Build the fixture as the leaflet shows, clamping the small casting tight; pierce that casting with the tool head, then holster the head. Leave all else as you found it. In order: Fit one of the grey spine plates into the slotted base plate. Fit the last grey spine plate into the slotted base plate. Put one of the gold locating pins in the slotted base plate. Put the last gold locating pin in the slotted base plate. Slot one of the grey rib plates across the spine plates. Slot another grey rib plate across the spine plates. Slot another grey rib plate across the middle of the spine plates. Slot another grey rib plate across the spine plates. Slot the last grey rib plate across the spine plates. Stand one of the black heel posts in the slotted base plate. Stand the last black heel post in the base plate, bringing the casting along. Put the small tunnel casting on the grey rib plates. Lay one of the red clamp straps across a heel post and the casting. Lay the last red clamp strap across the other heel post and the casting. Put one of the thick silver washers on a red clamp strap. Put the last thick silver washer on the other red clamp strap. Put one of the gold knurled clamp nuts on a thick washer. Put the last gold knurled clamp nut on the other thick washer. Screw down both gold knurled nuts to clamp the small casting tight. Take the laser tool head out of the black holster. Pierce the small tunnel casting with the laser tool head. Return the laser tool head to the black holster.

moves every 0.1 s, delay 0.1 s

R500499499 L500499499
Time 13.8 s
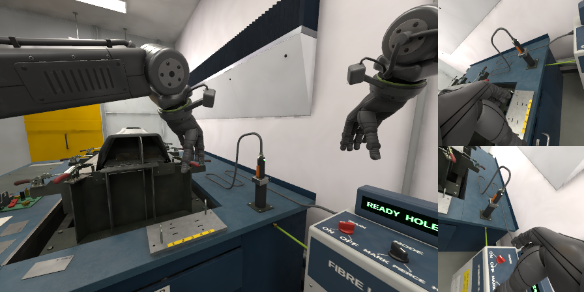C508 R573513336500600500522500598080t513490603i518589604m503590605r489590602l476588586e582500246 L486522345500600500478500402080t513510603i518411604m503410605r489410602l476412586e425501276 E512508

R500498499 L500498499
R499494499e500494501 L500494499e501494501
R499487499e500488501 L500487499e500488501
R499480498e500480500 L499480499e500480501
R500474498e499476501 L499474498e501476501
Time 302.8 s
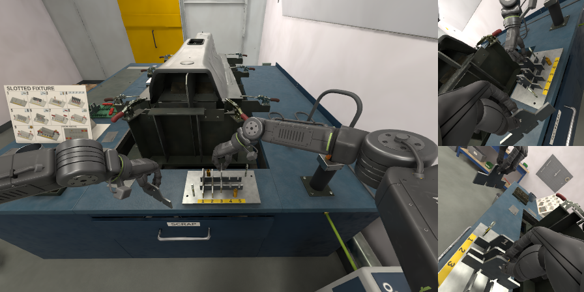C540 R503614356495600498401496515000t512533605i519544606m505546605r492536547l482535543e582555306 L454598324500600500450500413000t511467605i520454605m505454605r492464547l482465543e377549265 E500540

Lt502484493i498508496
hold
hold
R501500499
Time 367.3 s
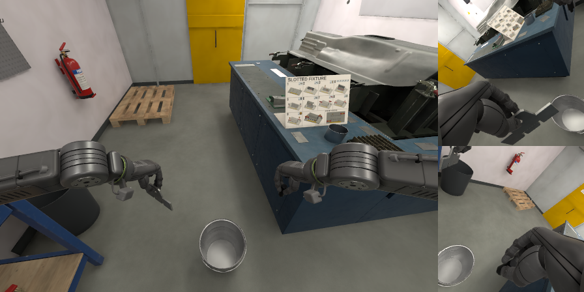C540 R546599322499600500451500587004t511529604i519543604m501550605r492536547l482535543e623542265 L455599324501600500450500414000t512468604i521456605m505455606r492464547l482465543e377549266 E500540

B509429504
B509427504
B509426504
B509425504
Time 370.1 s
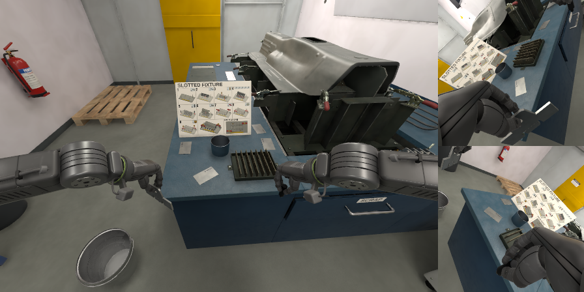C540 R545599322499600500451500587005t510529604i519542603m501550605r492536547l482535543e622542265 L454599324500600500450500414000t513468604i521456605m505455605r492464547l482465543e376549266 E500540

hold
B500497500
B501494500
Li496510496m500508496 B502488501
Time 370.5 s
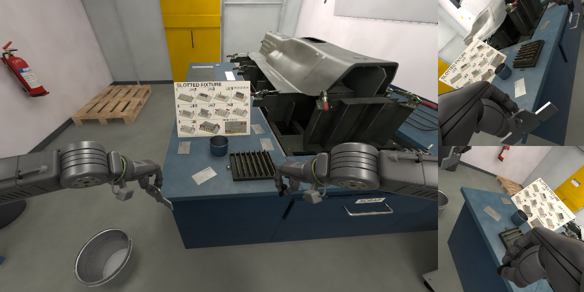C540 R546599322499600500451500587005t510529604i519542603m501550605r492536547l482535543e623542265 L455599324501600500450501414000t513468604i521456605m505455605r492464547l482465543e378549266 E500540

B502483501
B502478501
B503473501
B504469502
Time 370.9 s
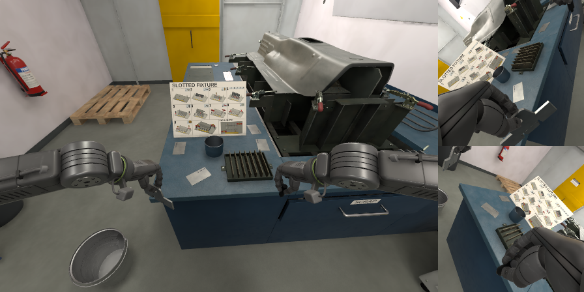C540 R546599322499600500451500587005t510529604i519542603m501550605r492536547l482535543e623542265 L455599324501600500450500414000t514468604i519455606m506455605r492464547l482465543e378549266 E500540

B505464502
B505460502
B505456502
B506452502
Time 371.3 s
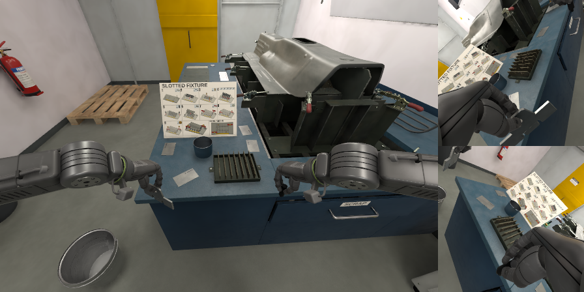C540 R546599322499600500451500587005t510529604i519542603m501550605r492536547l482535543e623542265 L455599324501600500450500414000t514468604i519455606m506455605r492464547l482465543e378549266 E500540

B507448503
B507444503
B507441503
B508438503
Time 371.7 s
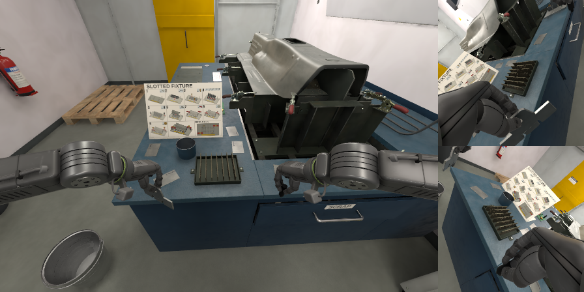C540 R546599322499600500451500587005t510529604i519542603m501550605r492536547l482535543e623542265 L455599324501600500450500414000t514468604i519455606m506455605r492464547l482465543e378549266 E500540

B508435504
B508433504
B509431504
B509429503
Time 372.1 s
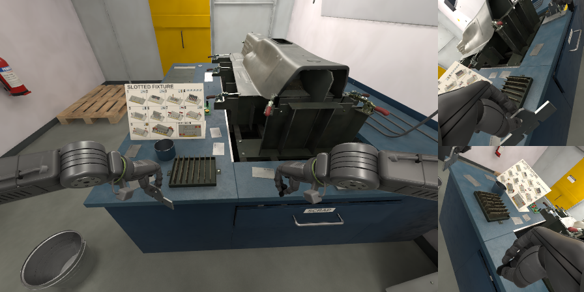C540 R546599322499600500451500587005t510529604i519542603m501550605r492536547l482535543e623542265 L455599324501600500450500414000t514468604i519455606m506455605r492464547l482465543e377549266 E500540

B509428504
B509427504
B509426504
B509425504
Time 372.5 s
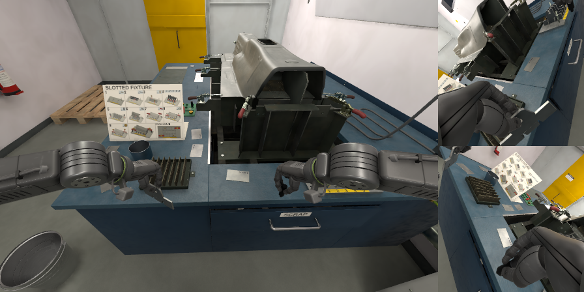C540 R546599322499600500451500587005t510529604i519542603m501550605r492536547l482535543e623542265 L455599324501600500450500414000t514468604i519455606m506455605r492464547l482465543e377549266 E500540

B510425504
B510425504
B509426504
B509426504
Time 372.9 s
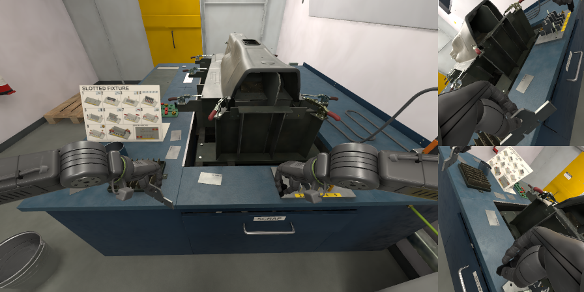C540 R546599322499600500451500587005t510529604i519542603m501550605r492536547l482535543e622542265 L454599324501600500450500414000t514468604i519455606m506455605r492464547l482465543e377549266 E500540

B509428503
B509429503
B509431504
B509433504
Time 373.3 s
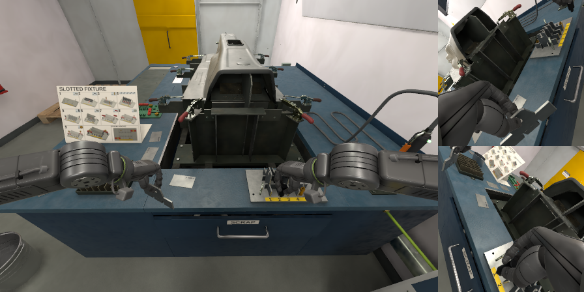C540 R546599322499600500451500587005t510529604i519542603m501550605r492536547l482535543e622542265 L454599324501600500450500414000t514468604i519455606m506455605r492464547l482465543e377549266 E500540

B508436503
B507439503
B507442503
B507445503
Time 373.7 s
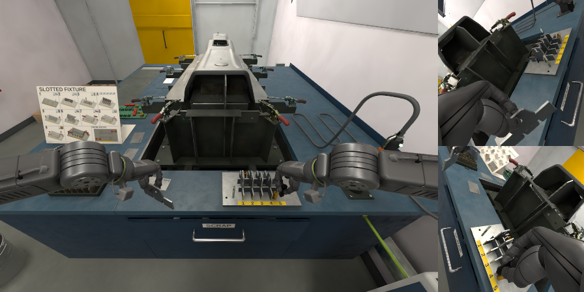C540 R546599322499600500451500587005t510529604i519542603m501550605r492536547l482535543e622542265 L454599324501600500450500414000t514468604i519455606m506455605r492464547l482465543e377549266 E500540

B507449503
B506453503
B505456502
Lt502484494i498510496m498508496 B505460502
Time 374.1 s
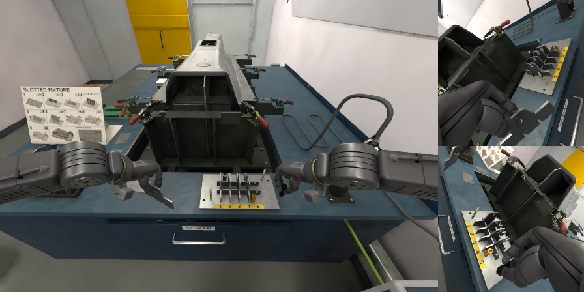C540 R546599322499600500451500587005t510529604i519542603m501550605r492536547l482535543e622542265 L454599324501600500450500414000t514468604i519455606m506455605r492464547l482465543e377549266 E500540

B504465502
B504470502
B503474501
Lm500506497 B503479501
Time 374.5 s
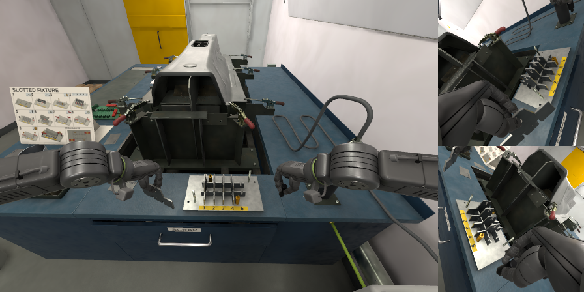C540 R546599322499600500451500587005t510529604i519542603m501550605r492536547l482535543e622542265 L454599324501600500450500414000t513468604i519455606m504456605r492464547l482465543e377549266 E500540

B502484501
B501489501
B501494500
hold
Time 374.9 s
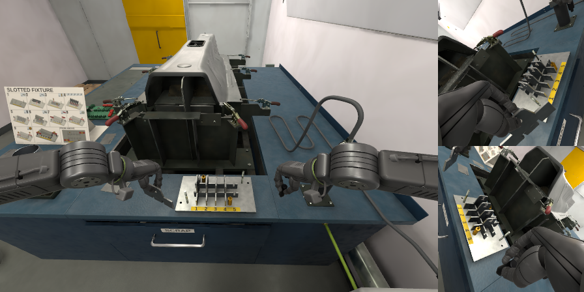C540 R546599322499600500451500587005t510529604i519542603m501550605r492536547l482535543e622542265 L454599324500600500450500414000t513468604i519455606m505455605r492464547l482465543e377549266 E500540

hold
hold
hold
hold
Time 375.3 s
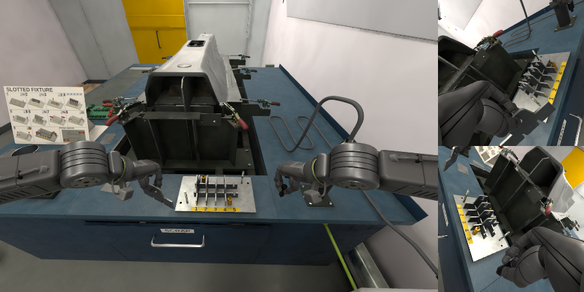C540 R546599322499600500451500587005t510529604i519542603m501550605r492536547l482535543e623542265 L455599324501600500450500414000t513468604i519455606m505455605r492464547l482465543e377549266 E500540

L514499504500507500500
L527499510501514499500
L538499514501520499500
L543499516501522499500
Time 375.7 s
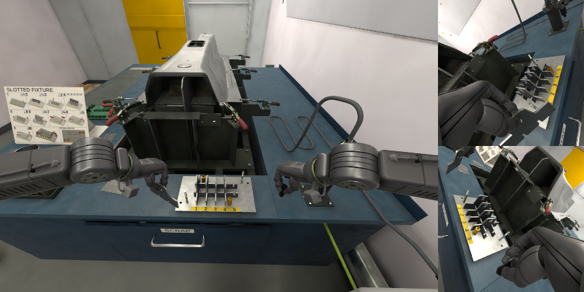C540 R546599322499600500451500587005t510529604i519542603m501550605r492536547l482535543e623542265 L462599327501600500439501421000t513468604i519455606m505455605r492464547l482465543e381547273 E500540

L545499516501523499500
L546498516502524499500e530492539
L546498516502524498500
L546498517502524498500
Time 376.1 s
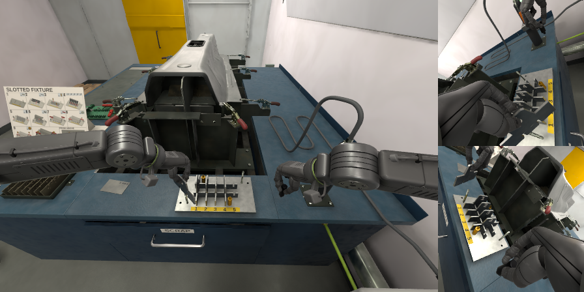C540 R546599322499600500451500587005t510529604i519542603m501550605r492536547l482535543e622542265 L477599333502600501420502441000t513468604i519455606m505455605r492464547l482465543e391545286 E500540

L546499517502524498500
L546499517502524498500
L546499517502524498500
L546498517502523498500
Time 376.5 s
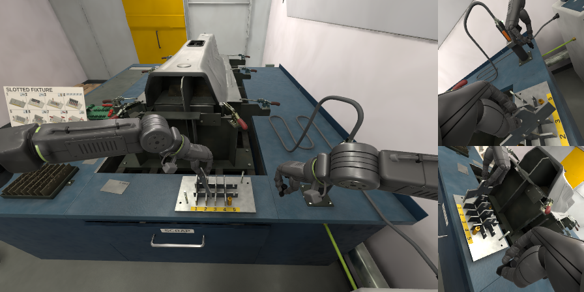C540 R546599322499600500451500587005t510529604i519542603m501550605r492536547l482535543e622542265 L492599339503600501406504466000t513468604i519455606m505455605r492464547l482465543e403547298 E500540

L546498517502523498500
L545500516501523498500e550515527
L543505515501523498500
L538513513501520498500t501484494
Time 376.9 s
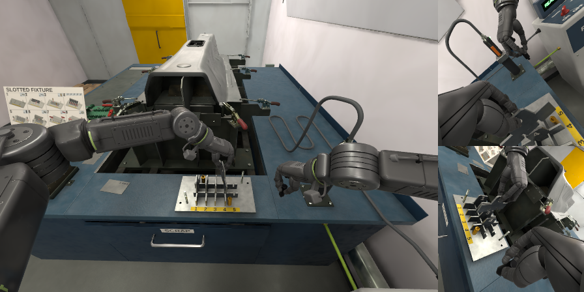C540 R546599322499600500451500587005t510529604i519542603m501550605r492536547l482535543e622542265 L508600345505600501400505492000t513468604i519455606m505455605r492464547l482465543e419552307 E500540

L527524508502514499500
L515534504
L505538501501503499500
L500536499e505520500
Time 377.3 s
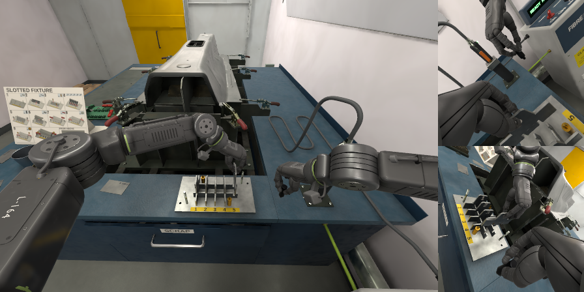C540 R546599322499600500451500587005t510529604i519542603m501550605r492536547l482535543e622542264 L515610348506600501400506505000t513468604i519455606m505455605r492464547l482465543e428561310 E500540

L499524498
L499512499
hold
hold
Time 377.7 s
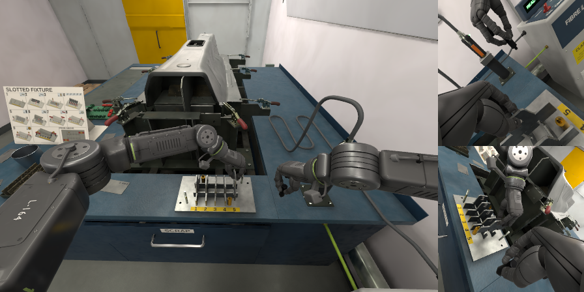C540 R546599322499600500451500587005t510529604i519542603m501550605r492536547l482535543e622542264 L515616348507600501400507505000t513468604i519455606m505455605r492464547l482465543e429563309 E500540

hold
hold
hold
L499499498501500500500
L499500498501499500500
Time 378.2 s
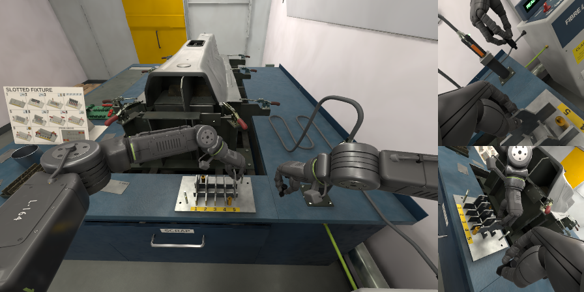C540 R546599322499600500451500587005t510529604i519542603m501550605r492536547l482535543e622542264 L515616348507600501400507505000t513468604i519455606m505455605r492464547l482465543e429563309 E500540

L499502498501498500500
L498503498501498500500
L498504498
L499504499
